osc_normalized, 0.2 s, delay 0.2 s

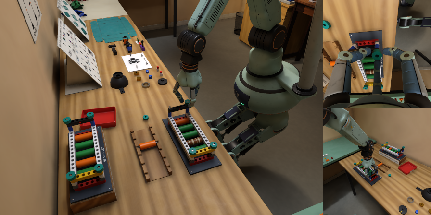R 373 140 105, 0 0 -100, -86 51 0, 32, tips 0 -25 146, 21 12 146, -20 12 146. Base. Camera 647 838 683, -17 -75 -64, -97 25 -3

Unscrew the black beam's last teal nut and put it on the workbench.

[0.000, 0.000, 0.000, 0.000, -0.002, -0.700, 0.52, 0.000, 0.000, 0.000, 0.000, 0.000, 0.000, 0.000, 0.000, 0.000, 0.000, 0.000, 0.000]
